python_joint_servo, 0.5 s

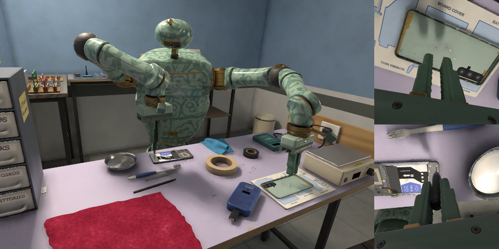R joints 139 18 -118 96 -88 85 -167, 550 -73 100, 0 -1 -100, 49 -87 1, 11. L joints 126 40 -122 63 -97 89 23, 684 370 53, 7 2 -100, 53 -85 2, 12. Torso joints 138. Base. Camera 1282 -34 419, -94 9 -34, 8 100 5
right.servo_j([2.417, 0.315, -2.061, 1.669, -1.536, 1.481, -2.922])
right.gripper.move(0.011)
left.servo_j([2.199, 0.696, -2.122, 1.091, -1.694, 1.546, 0.406])
left.gripper.move(0.012)
torso.move(0.138)
base.move(0.000, 0.000, 0.000)

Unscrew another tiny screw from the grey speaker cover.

right.servo_j([2.442, 0.311, -2.079, 1.673, -1.511, 1.466, -2.165])
right.gripper.move(0.000)
left.servo_j([2.196, 0.694, -2.122, 1.088, -1.693, 1.545, 0.406])
torso.move(0.139)
